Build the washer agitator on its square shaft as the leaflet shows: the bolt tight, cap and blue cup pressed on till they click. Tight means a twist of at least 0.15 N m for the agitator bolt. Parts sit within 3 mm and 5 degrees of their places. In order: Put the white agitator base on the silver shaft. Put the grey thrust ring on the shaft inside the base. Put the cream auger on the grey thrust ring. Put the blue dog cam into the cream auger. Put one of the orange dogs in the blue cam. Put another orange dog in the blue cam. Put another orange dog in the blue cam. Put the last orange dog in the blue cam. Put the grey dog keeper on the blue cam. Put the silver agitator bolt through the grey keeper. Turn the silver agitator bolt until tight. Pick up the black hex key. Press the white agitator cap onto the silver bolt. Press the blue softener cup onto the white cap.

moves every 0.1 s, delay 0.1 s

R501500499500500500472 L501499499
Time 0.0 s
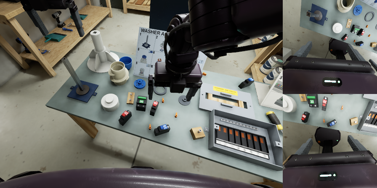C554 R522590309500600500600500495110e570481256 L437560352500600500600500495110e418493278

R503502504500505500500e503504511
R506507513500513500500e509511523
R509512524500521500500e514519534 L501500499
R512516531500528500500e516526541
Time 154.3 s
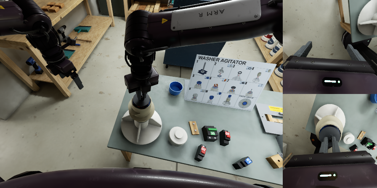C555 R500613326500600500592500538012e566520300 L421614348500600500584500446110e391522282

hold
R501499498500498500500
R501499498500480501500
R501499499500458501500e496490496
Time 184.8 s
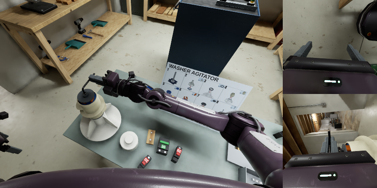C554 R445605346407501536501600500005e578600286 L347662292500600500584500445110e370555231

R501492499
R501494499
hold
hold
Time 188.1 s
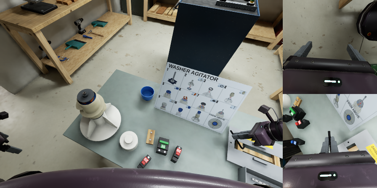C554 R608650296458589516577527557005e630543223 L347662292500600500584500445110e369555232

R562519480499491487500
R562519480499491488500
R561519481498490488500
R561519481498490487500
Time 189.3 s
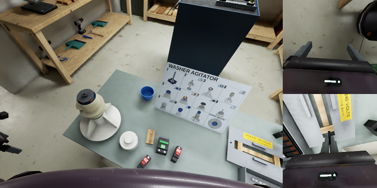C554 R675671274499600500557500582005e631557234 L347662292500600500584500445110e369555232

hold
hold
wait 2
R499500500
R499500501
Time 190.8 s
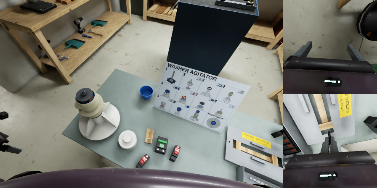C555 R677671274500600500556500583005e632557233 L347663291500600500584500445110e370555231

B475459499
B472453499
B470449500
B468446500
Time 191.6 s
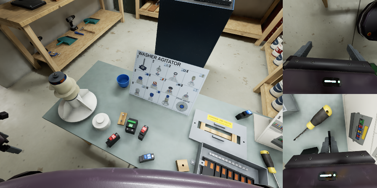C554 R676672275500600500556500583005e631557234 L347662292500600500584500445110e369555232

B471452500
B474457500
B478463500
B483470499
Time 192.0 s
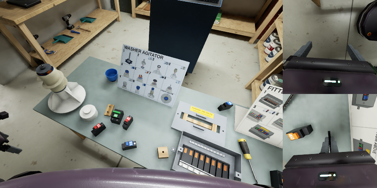C554 R675672275500600500556500583005e630557235 L346662292499600500584501445110e368555232

B488479499
B493488500
hold
hold
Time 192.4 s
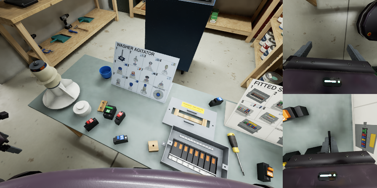C554 R675672275499600500556500583005e629557235 L346662293499600500584501445110e367555233

hold
hold
hold
hold
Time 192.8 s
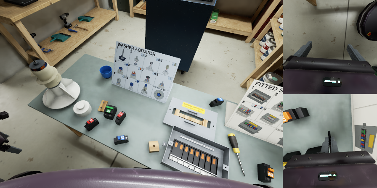C554 R676671275500600500556500583005e631557234 L347662292500600500584500445110e369555232

hold
hold
hold
R499512498
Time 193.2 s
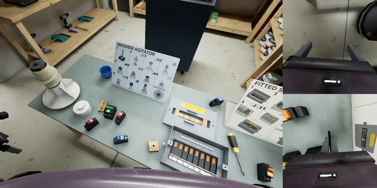C554 R676672275500600500556500583005e631557234 L347662292500600500584500445110e369555232

R499525496
R500528496500501500500
R501525496
R500519497
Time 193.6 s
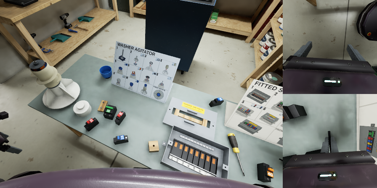C554 R676680274499600500557500582005e630563237 L347662292500600500584500445110e369555232

R499513498500500499500
R499506499
hold
hold
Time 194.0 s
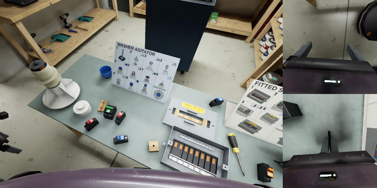C554 R676687273500600500557500582005e629568239 L347662292500600500584500445110e369555232

hold
R500500500500500500540
R500500500500500500540
R500500499500500500540
R500500499500500500540
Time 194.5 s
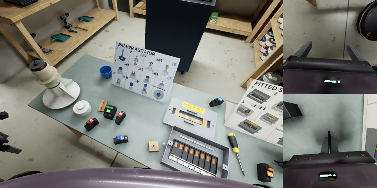C554 R676687273500600500557500582005e629568240 L347662292500600500584500445110e369555232

R500500499500500500540
R500499499500500500540
R500499499500500500534
hold
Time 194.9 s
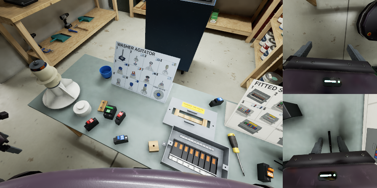C554 R676687273500600500557500582044e629568240 L347662292500600500584500445110e369555232

hold
hold
R498491500
R496475502
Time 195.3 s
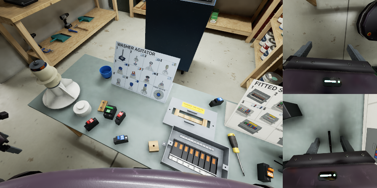C554 R675687273500600500557500582064e629568240 L347662292500600500584500445110e369555232

R484468508
R464472518
R450479524
R446482524
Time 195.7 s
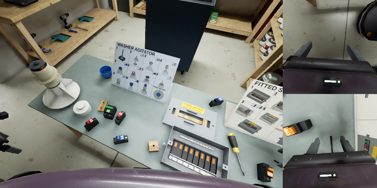C554 R664675279500600500557500582064e631557234 L347662292500600500584500445110e369556232

R445485522500500501500
R443488517
R441489514
R440490512500500501500
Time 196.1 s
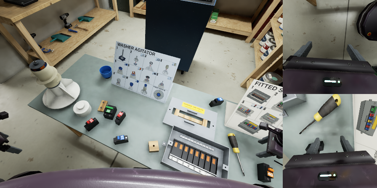C554 R639668288500600500557500582064e631552231 L347662292500600500584500445110e369555232

R439492509
R439493508
R439493507
R440494506
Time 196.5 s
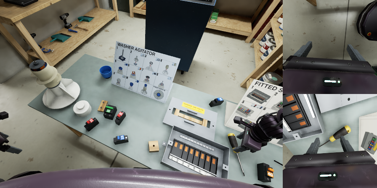C554 R612665293500600500557501582064e631554233 L347662292500600500584500445110e369555232

R439495504
R439496503e494526525
R439497502
R439498501
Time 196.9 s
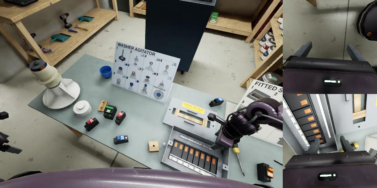C554 R588663295499600500557501582064e630564241 L347662292500600500584500445110e369555232

R440499498500500500500e482532538
R443500497e480523543
R450501497e478514543
R458502495500500500500e478508539
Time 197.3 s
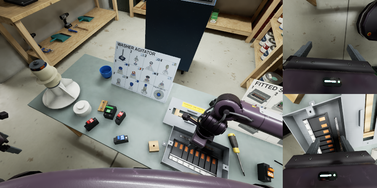C554 R559662295500600500557500582064e623576258 L347662292500600500584500445110e369556231

R467502495e480504532
R476501496500500500500e484501525
R486501497e489499517
hold
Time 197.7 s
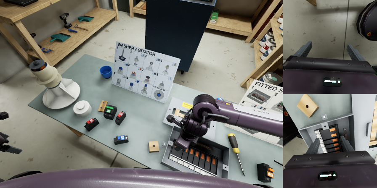C554 R546663293500600500557500582064e615579272 L347663292500600500584500445110e369555231

hold
R501499499
hold
hold
hold
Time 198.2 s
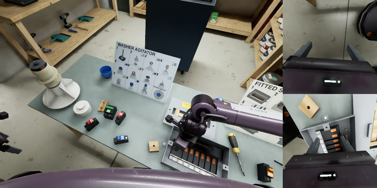C554 R545663293500600500557500582064e614578274 L347662292500600500584500445110e369555231

R501500499
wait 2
B500501500
B502505500
B504511500
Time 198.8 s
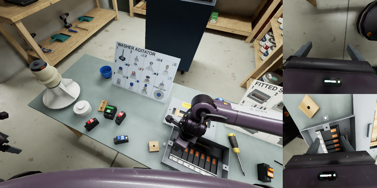C554 R545663293500600500557500582064e613578274 L347662292500600500584500445110e369556231

B506517499
B508523499
B510528500
B512533500
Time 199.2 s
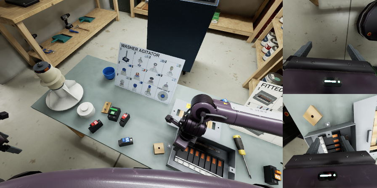C554 R544663293500600500557500582064e614578273 L347662292500600500584500445110e370555231

B513537499
B515542499
B517546499
B518549499
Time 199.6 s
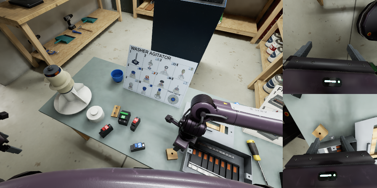C554 R544663293500600500557500582064e615578273 L347662292500600500584500445110e371556231

B518552498
B519555498
B521557499
B521559499
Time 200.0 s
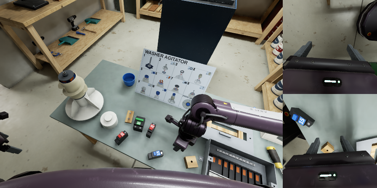C554 R545663293500600500557500582064e616578273 L347662292500600500584500445110e372556230

B522560499
R501500499 B522560499
B522560499
B521560498
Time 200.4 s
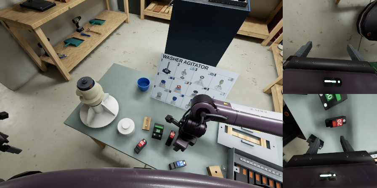C554 R545663293500600500557500582064e617578272 L347662292500600500584500445110e373555230

B521559498
B520557499
B520555499
B519553499
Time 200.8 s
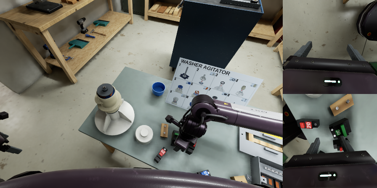C554 R545663293500600500557500582064e617578272 L347662292500600500584500445110e373555230

B518550499
B516545499
B515541499
B513537499
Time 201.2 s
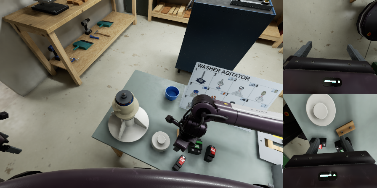C554 R545663293500600500557500582064e617578272 L348663292500600500584500445110e372555230

B511533499
B510528499
B508522499
B506517500
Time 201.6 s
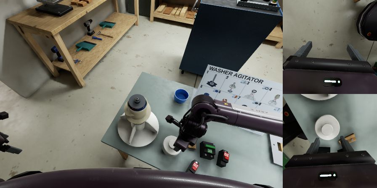C554 R546663293500600500557500582064e616578273 L348662292500600500584500445110e371556230

B504511500
B502506500
hold
hold
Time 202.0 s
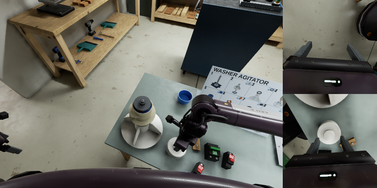C554 R545663293500600500557500582064e615578273 L348662292500600500584500445110e370556231

hold
hold
R500501499
R500508498e499499502
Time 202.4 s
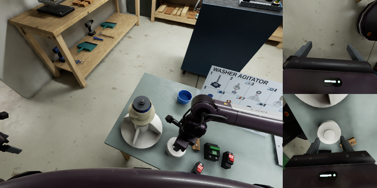C554 R545663293500600500557500582064e614578273 L347662292500600500584500445110e369555231

R501516497e498498504
R501520497e497503502
R501520497e497506500
R501516498
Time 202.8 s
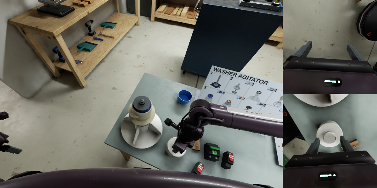C554 R545671292500600500557500582064e613578274 L347662292500600500584500445110e369556231

R501511499
R500506499
hold
hold
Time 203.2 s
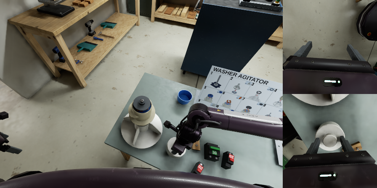C554 R545675292500600500557500582064e612580274 L347662292500600500584500445110e369556231

hold
R501500499500500500460
R501500499500500500460
R501499499500500500460
R501499499
R501500499500500500460
R501500499500500500490
